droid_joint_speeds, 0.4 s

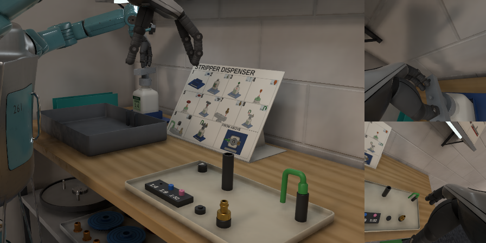R joints 122 61 -75 112 83 -94 50, 502 -280 334, 0 0 -100, 100 0 0, 96, tips 15 -12 123, 21 106 124, 4 106 125. L joints 142 81 -115 88 59 -96 73, 469 627 250, 1 0 -100, -29 -96 0, 46, tips 15 -16 125, 24 -77 126, 7 -78 126. Torso joints 229. Base. Camera 470 -975 381, 10 97 -23, 100 -10 1

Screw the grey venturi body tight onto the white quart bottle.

[0.00, 0.00, 0.00, 0.00, 0.00, 0.00, 0.00, 0.00, 0.000, 0.000, 0.000, 0.000, 0.000, 0.000, 0.000, 0.000, 0.000, -0.32, -0.78, -0.19, -1.08, 0.44, -0.68, 1.52, 0.52, 0.000, 0.000, 0.000, 0.000, 0.000, 0.000, 0.000, 0.000, 0.000, -0.001, 0.000, 0.000, 0.000]
